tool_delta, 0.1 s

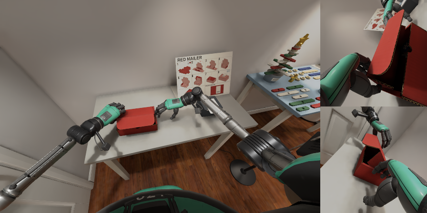R 34 545 403, -34 94 -9, -94 -34 -4, 72, tips 15 6 124, 21 86 125, 5 101 125, -13 88 122, -27 88 110. L -215 501 381, 1 78 63, -66 48 -58, 36, tips 15 -20 125, 21 -70 125, 4 -72 125, -12 -73 122, -28 -75 109. Base. Head -8 46. Camera 607, 0 75 66, 100 -1 0

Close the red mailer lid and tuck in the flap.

R501496511505502501486t500499500i500500500m498490502r500500500l500501500 L498507503497500508494t501496499i500505499r500500500l500500500
